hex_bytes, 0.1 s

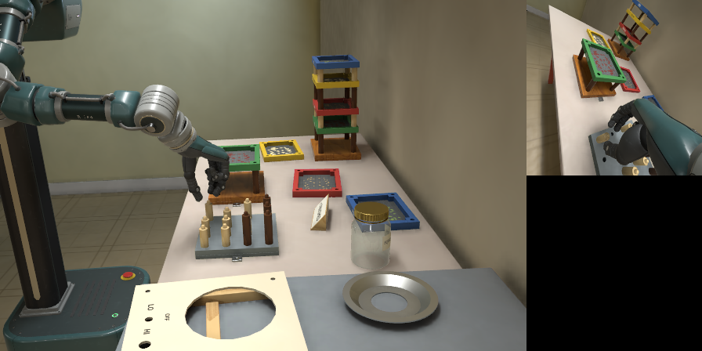R -136 388 1013, 0 100 1, 70 -1 71, 23, tips 15 28 124, 23 66 125, 7 66 125, -10 40 66, -22 39 60. Base. Camera 469, -1 33 94, 100 4 0

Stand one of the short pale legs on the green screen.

7F87FE838800800800C04800800800800800800800800800800800800800800800800800800
